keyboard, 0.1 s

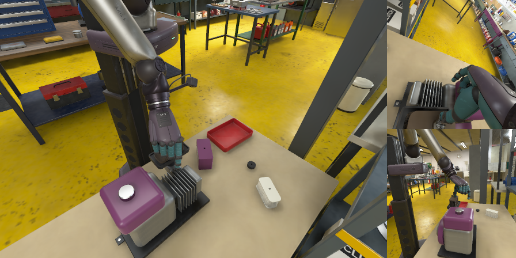R -54 416 361, -1 100 0, 34 1 -94, 53, tips 12 0 124, 15 91 125, 7 44 74, -10 40 66, -22 39 60. Base. Camera 674, 1 67 75, 100 -1 0

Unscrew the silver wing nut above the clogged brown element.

> d1 w7 x3 thumb 1 0 0
